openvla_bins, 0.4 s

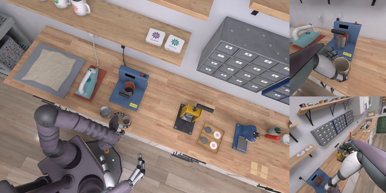R -86 222 601, -5 -59 81, 100 2 8, 114, tips 15 -24 137, 21 109 141, 4 109 141, -13 110 136, -28 111 118. L -136 178 1180, 49 8 87, 34 90 -28, 60, tips 20 -8 144, 22 -84 142, 3 -83 143, -13 -97 136, -27 -100 121. Camera 1302, 9 -33 -94

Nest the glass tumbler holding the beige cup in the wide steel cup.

128 128 128 128 128 128 255 128 128 128 128 128 128 128 128 128 128 128 128 128 128 128 84 102 112 133 109 72 103 128 128 128 128 128 128 128 128 128 128 128 128 128 128 128
